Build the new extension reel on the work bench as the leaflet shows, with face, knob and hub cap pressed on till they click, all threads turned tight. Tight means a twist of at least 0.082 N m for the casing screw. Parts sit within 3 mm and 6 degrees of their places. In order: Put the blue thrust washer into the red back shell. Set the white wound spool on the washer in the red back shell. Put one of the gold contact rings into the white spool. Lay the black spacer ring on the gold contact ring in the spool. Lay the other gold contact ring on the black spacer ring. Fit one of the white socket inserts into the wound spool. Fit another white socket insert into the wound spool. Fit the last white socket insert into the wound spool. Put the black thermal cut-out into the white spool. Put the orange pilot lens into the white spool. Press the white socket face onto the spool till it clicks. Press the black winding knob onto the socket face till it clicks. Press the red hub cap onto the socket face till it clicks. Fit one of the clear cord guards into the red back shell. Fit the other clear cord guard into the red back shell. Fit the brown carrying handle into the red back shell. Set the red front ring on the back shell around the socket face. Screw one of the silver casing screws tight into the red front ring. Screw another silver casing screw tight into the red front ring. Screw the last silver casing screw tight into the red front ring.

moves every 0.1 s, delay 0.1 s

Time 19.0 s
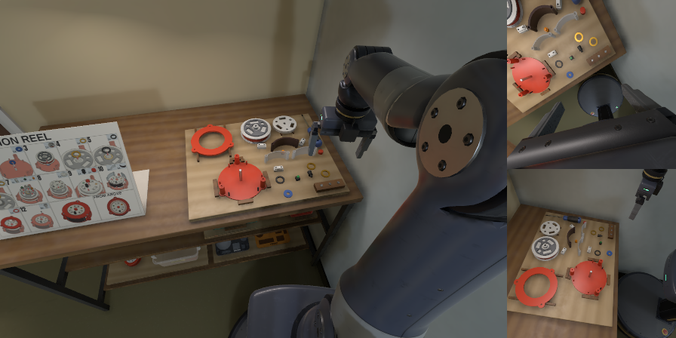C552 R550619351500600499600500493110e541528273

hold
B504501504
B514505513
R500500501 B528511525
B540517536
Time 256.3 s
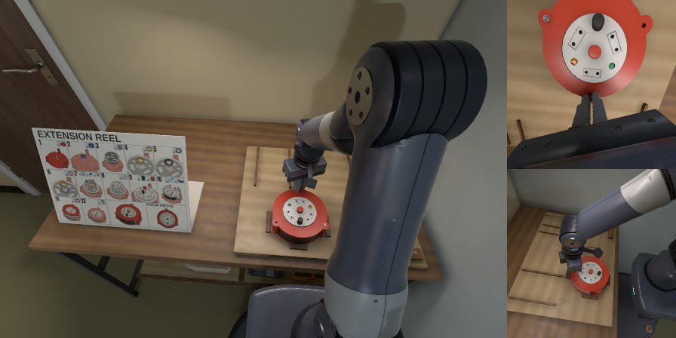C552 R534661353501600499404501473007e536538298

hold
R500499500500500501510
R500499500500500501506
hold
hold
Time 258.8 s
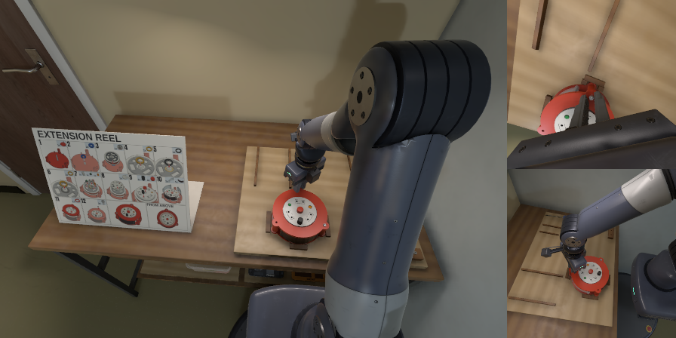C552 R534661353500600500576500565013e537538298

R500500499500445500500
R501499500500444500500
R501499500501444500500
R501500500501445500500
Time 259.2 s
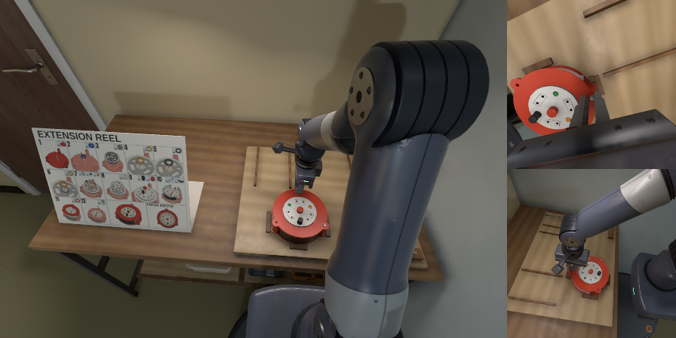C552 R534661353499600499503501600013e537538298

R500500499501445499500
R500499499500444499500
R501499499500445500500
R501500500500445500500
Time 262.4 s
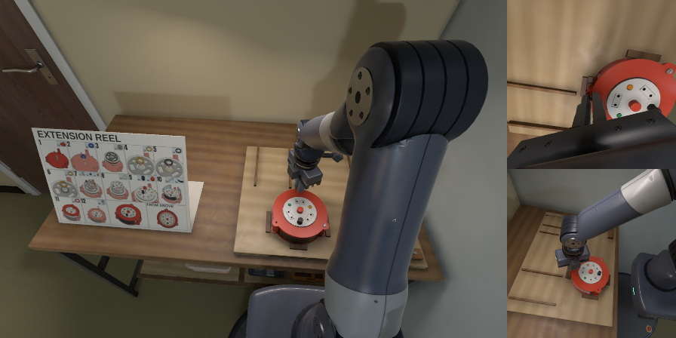C552 R534661353501600500526500403007e536538298

R500500499500559501500
R500500499500560501500
R500500499500560501500
R500500499500559501500
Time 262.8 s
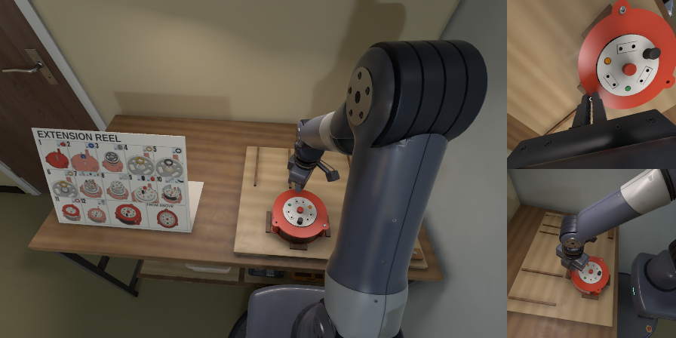C552 R534661353501600500440500420007e536538298

R500500499500555501500
R500500500500535500500
R500500500500512500500
hold
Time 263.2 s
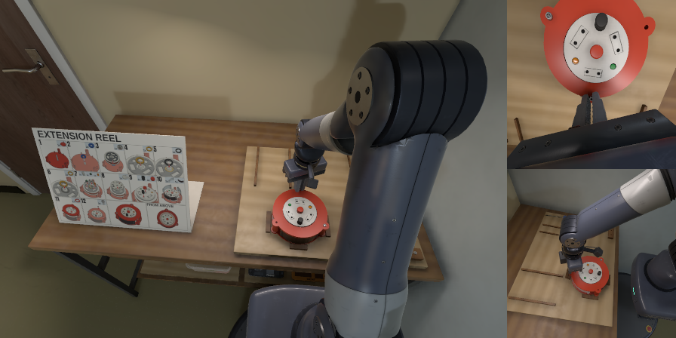C552 R534661353501600499404500471007e536538298

hold
R500500500500500500510
R500500500500500500507
hold
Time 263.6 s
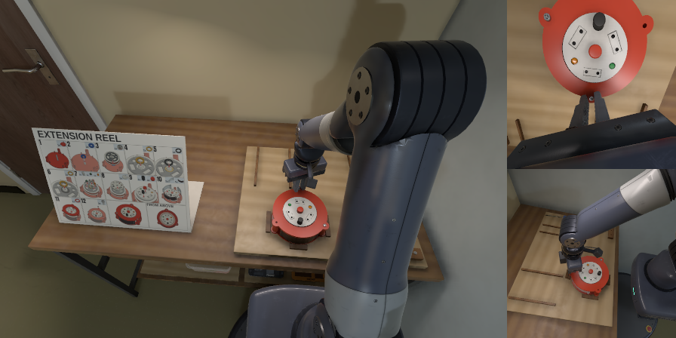C552 R534661353501600499404500472017e536538298

hold
R501499499500486500500
R501499499500463500500
R500499499500447500500
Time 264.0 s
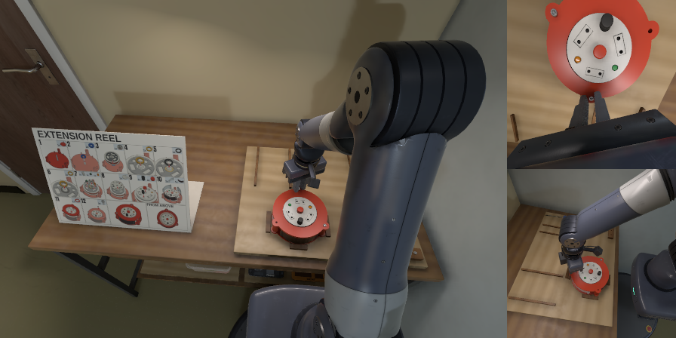C552 R534661353501600499410500457014e536538298

R500500500500441500500
R500500500501440500500
R501499499501441500500
R501499499500440500500
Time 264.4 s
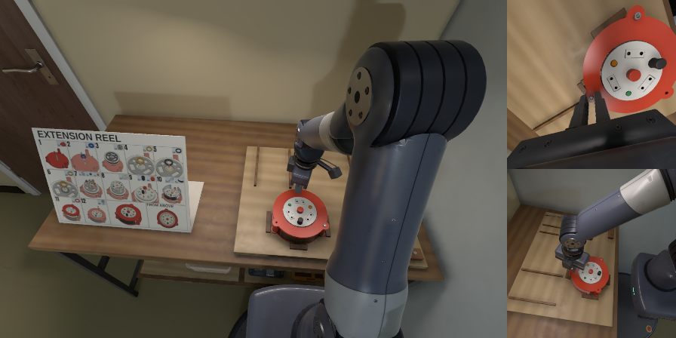C552 R534661353501600500475501403014e536538298

R501500499500440499500
R500500499500441499500
R500499499500441500500
R500499500500441500500
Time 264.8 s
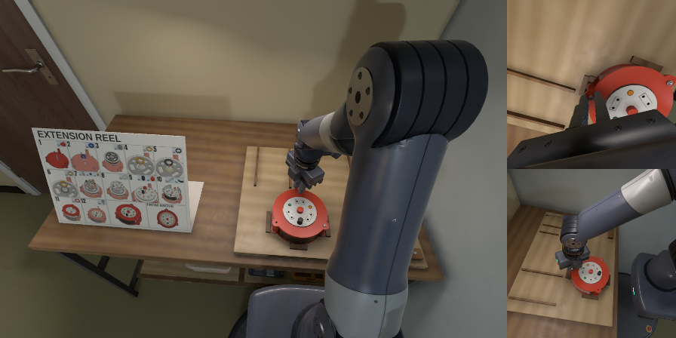C552 R534661353501600501560500420014e536538298

R501500500500441500500
R500500499500440500500
R500500499500441500500
R500499499501440499500
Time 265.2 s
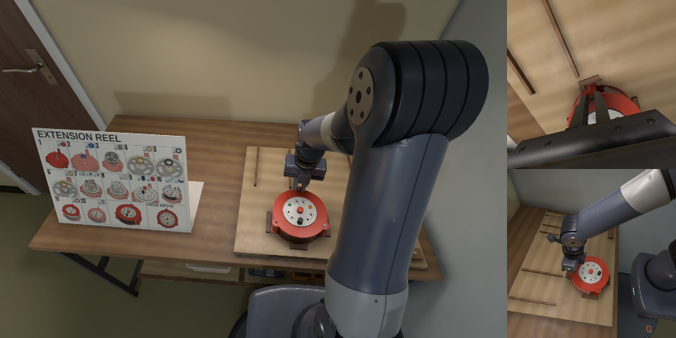C552 R534661353499600500600501497014e536538298

R501499499501441499500
R501499499500441500500
R501500500500440500500
R500500500500441499500
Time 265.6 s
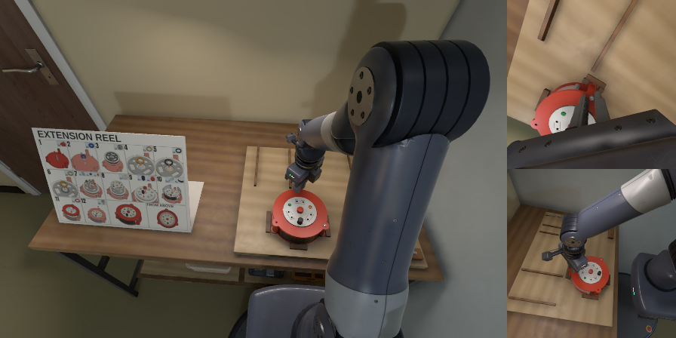C552 R534661353499600500564501576014e537538298

R500500499500441499500
R500500499500440500500
R501499500501441500500
R501499500501441500500
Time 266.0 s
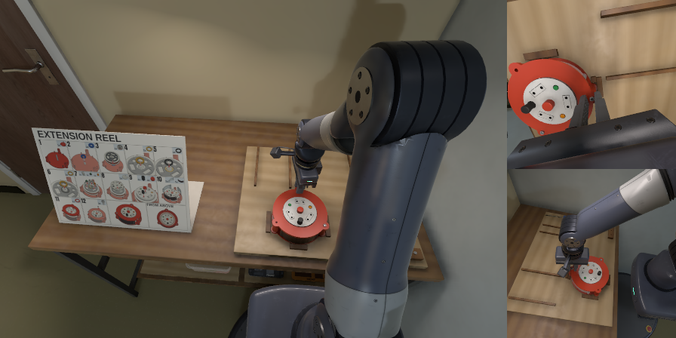C552 R534662353499600499480501598014e536538299

R501499499500441500500
R500500499500440500500
R500500500501441500500
R501499499501455500500
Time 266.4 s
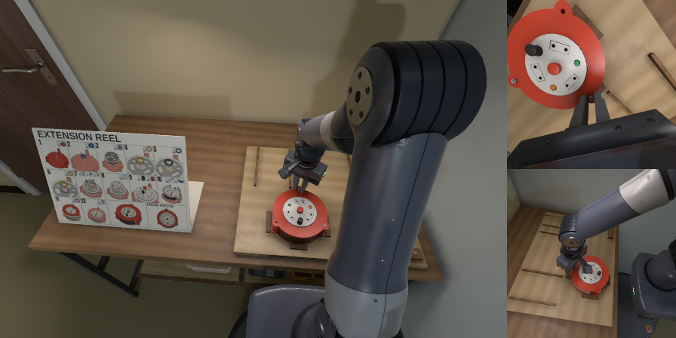C552 R534661353500600499411500546014e536538299

R501499499500478499500
R500499499500494500486
R500500500
hold
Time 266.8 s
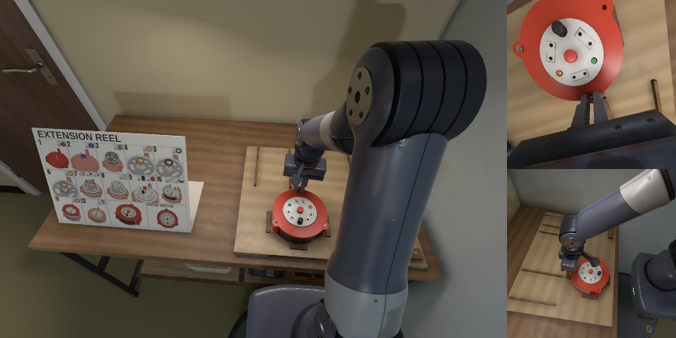C552 R534661353500600499401500517008e536538298

hold
R501500500500514500500
R501500500500537500500
R501500500500553500500
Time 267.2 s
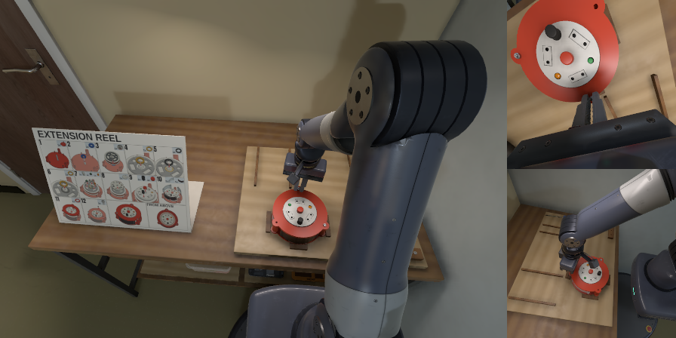C552 R534661353500600499405500532007e536538299

R501500500500560500500
R501500499500560500500
R501500499500560500500
R501500499500560501500
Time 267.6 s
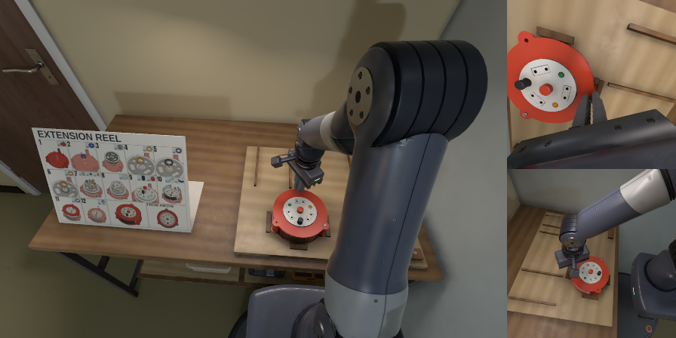C552 R534661353500600500465500594007e536538298

R501500499500560501500
R501500499499559501500
R501500499499559500500
R501500499499559500500
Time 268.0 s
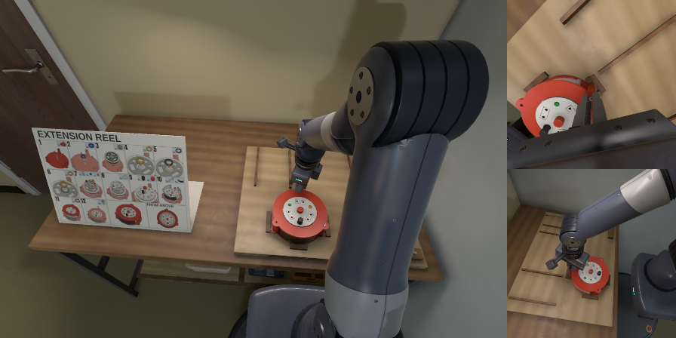C552 R534661353499600500551500586007e537538298

R501500499500560501500
R501500498500560501500
R501500498499560501500
R500500498499559501500
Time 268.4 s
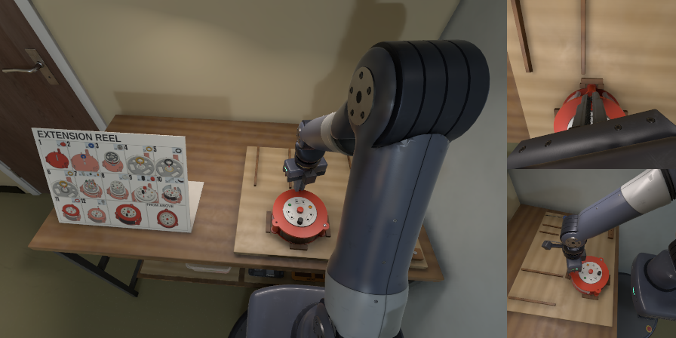C552 R534661353500600501599500514007e537538298

R500500498499560501500
R500500498499559501500
R500500499500559501500
R500500499500559500500
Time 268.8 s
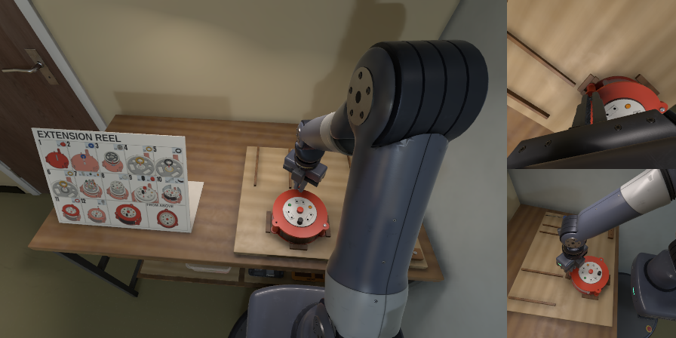C552 R534662353500600501572500431007e536538298

R500500499500559501500
R500500499500560501500
R500500499500559501500
R500500499500559501500
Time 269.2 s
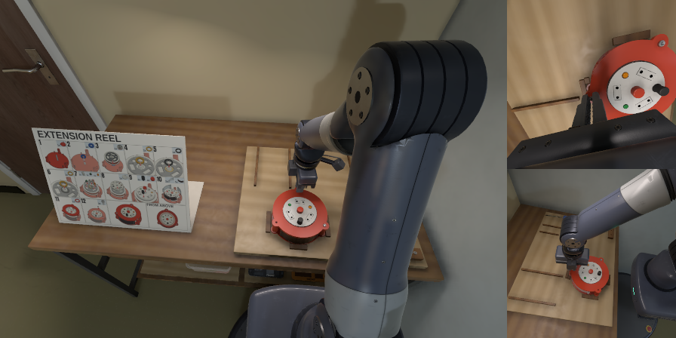C552 R534662353501600500491500400007e536538298

R500500499500559501500
R500500499500559500500
R500500500500559500500
R500500500500546501500
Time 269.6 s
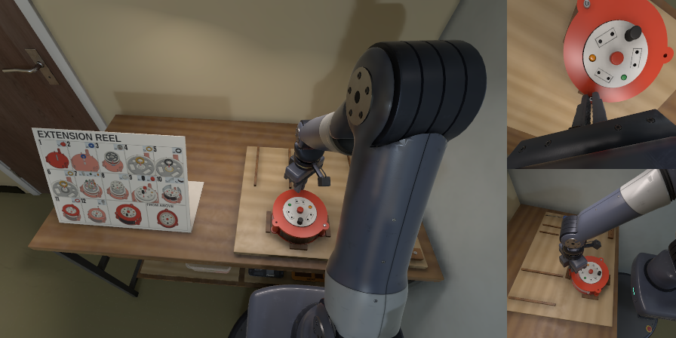C552 R534662353501600500417501445007e536538298

R500500500500522501500
hold
hold
R500500500500500500510
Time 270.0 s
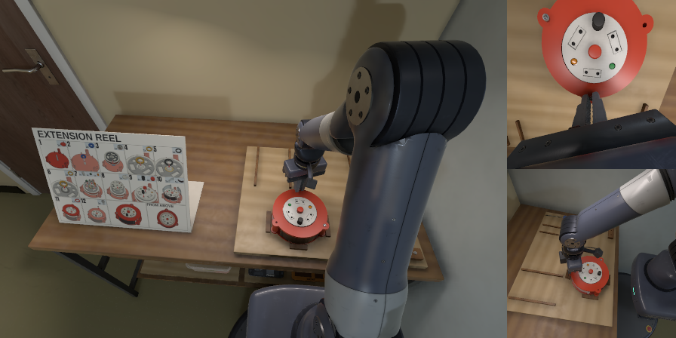C552 R534662353500600499404500473007e536538299

R500500500500500500507
hold
hold
R501499499500496500500
R501499499500475500500
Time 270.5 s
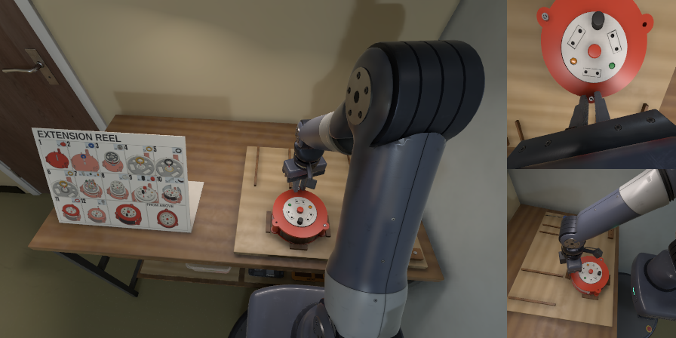C552 R534662353501600499404500473014e536538299

R500500499500453500500
R500500500500443500500
R500499500501441500500
R501499499501440500500
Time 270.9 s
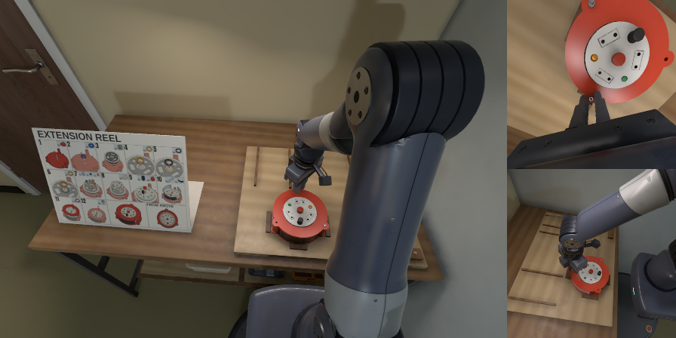C552 R534662353501600499435500424014e536538299

R501500499500440500500
R501500499500441499500
R500499500500440499500
R500499499500441500500
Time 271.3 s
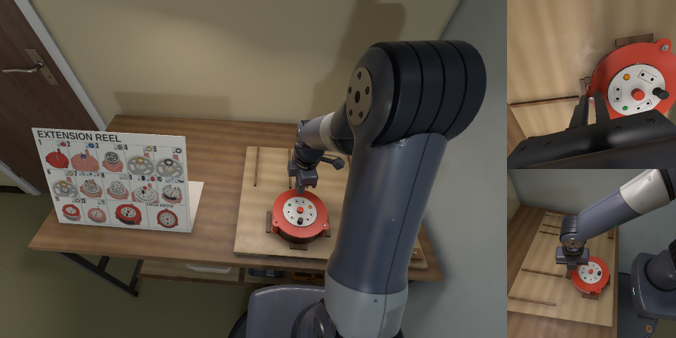C552 R534662353501600500519500402014e536538298

R500500499500441500500
R501500499500440500500
R500499500500440500500
R500499500500440500500
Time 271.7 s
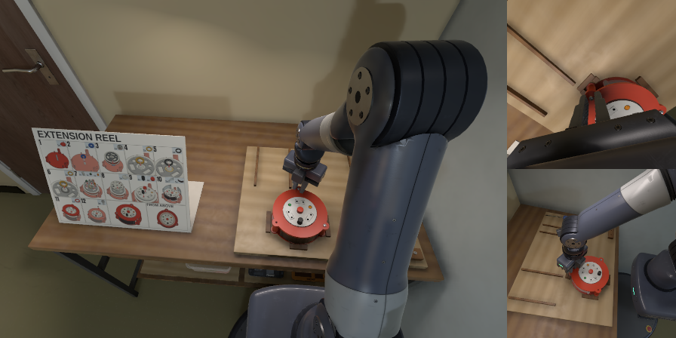C552 R534662353500600500588500453014e536538298

R500500499501440500500
R501500499501441500500
R501499499500441499500
R501499500500441499500
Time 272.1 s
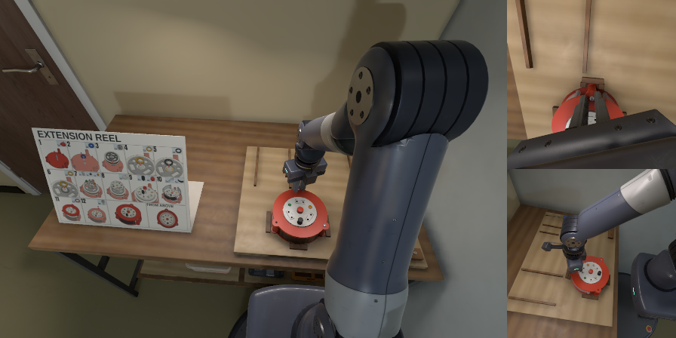C552 R534662353499600501591501540014e537538298

R500500499500440500500
R500500499501441500500
R501500499501440500500
R501499499500440499500
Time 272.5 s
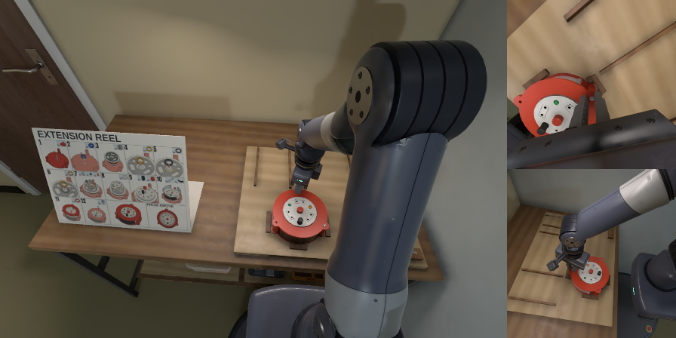C552 R534662353499600500526500597014e537538298

R501499500500440499500
R500499500501441500500
R500500500501441500500
R500500499500441500500
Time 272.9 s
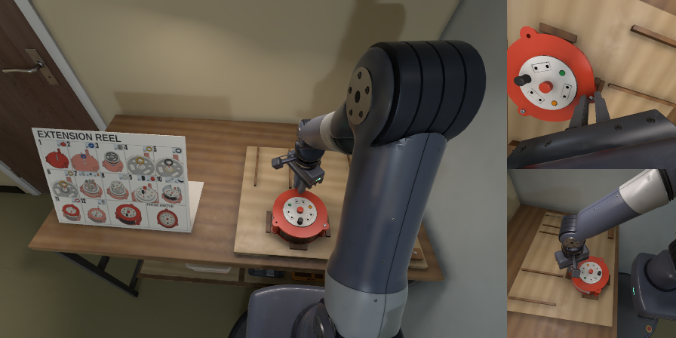C552 R534662353500600499440500580014e536538299

R501500499500445500500
R501499499500465500500
R500499500500488500486
R500499500501498500500
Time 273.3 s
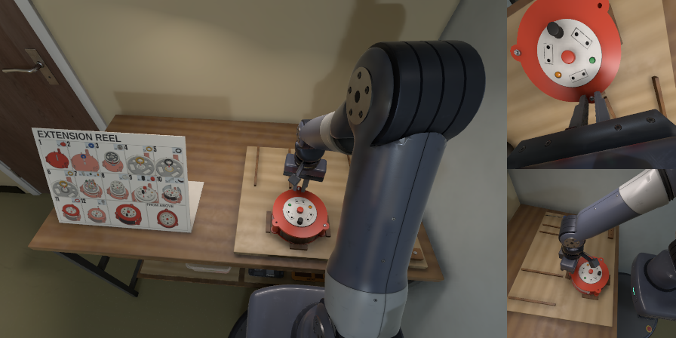C552 R534662353500600499402500519014e536538299

hold
hold
R501500499500505500500
R501500499499525500500
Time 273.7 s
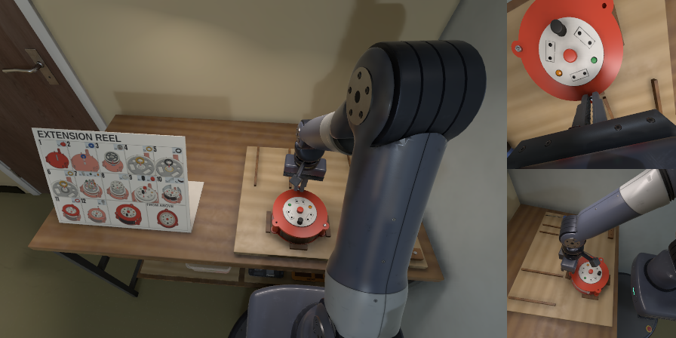C552 R534662353500600500402500517007e536538299

R501500499499547500500
R500500499500557500500
R500500499500559500500
R500500499500559501500
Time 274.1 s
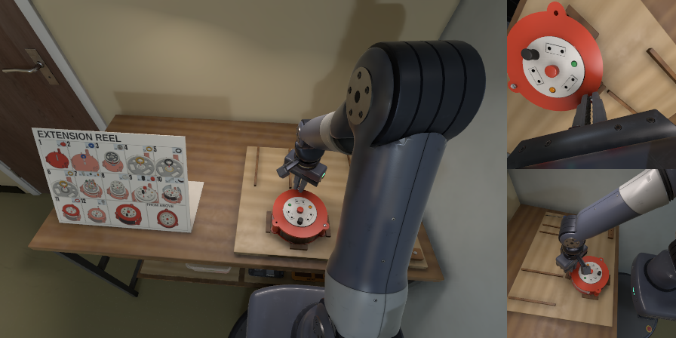C552 R534662353500600499428500570007e536538299

R501500499500559501500
R501500499500559501500
R501500499499559500500
R501500499499559500500
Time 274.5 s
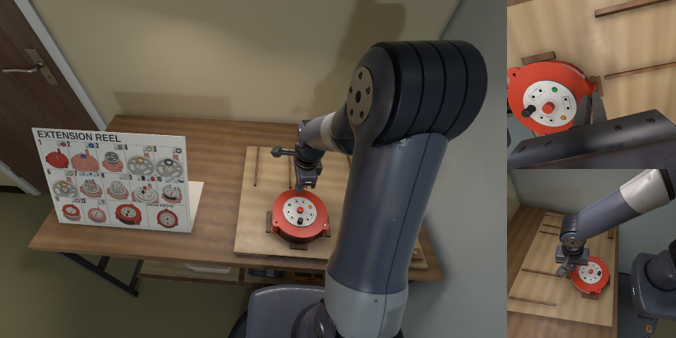C552 R534662353499600500509500600007e537538298

R500500499500559501500
R500500499500560501500
R500500499500560501500
R501500499499560501500
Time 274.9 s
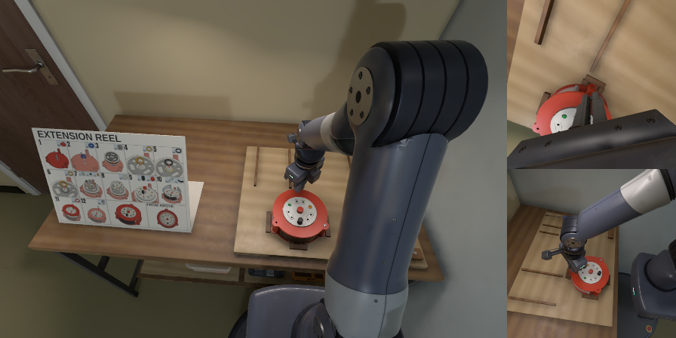C552 R534662353500600501583500555007e536538298

R501500499499559501500
R501500499500559501500
R501500499500559500500
R501500499500559500500
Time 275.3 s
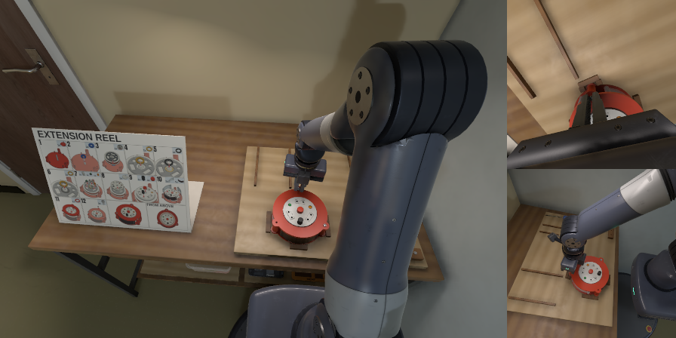C552 R534662353500600501595500469007e536538298

R500500499500559501500
R500500499500560501500
R500500499500559501500
R501500499500559501500
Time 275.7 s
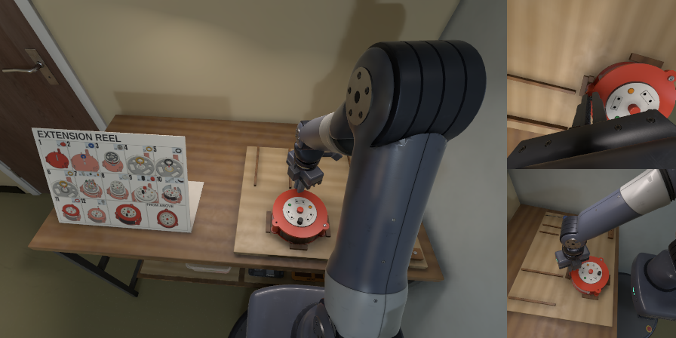C552 R534662353501600500535500406007e536538298

R501500499500560501500
R501500499500559500500
R500500499499560500500
R500500499500560501500
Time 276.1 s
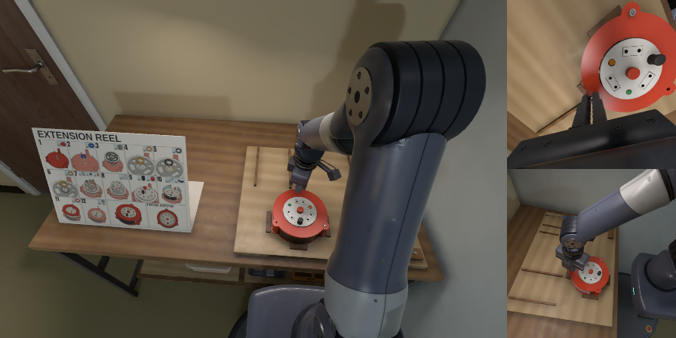C552 R534662353501600500449500414007e536538299

R500500499500555501500
R500500499500534500500
R500500499500512500500
hold
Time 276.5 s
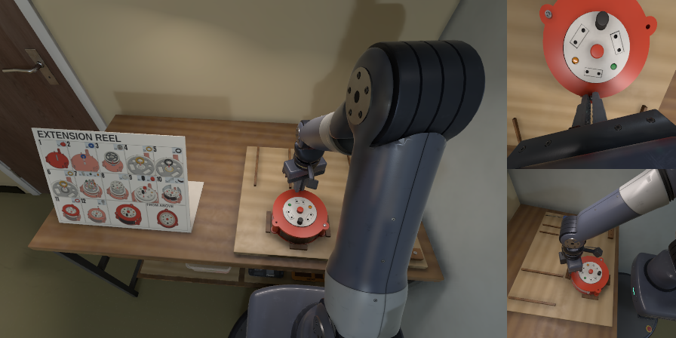C552 R534662353500600500404500471007e536538299

hold
R500500499500499500510
R500500499500499500507
hold
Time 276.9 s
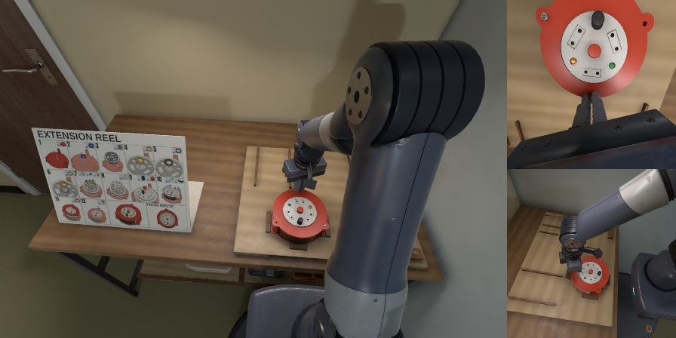C552 R534662353500600500404500473008e536538299

hold
R501499500500497500500
R501499500500477500500
R501500499500456500500
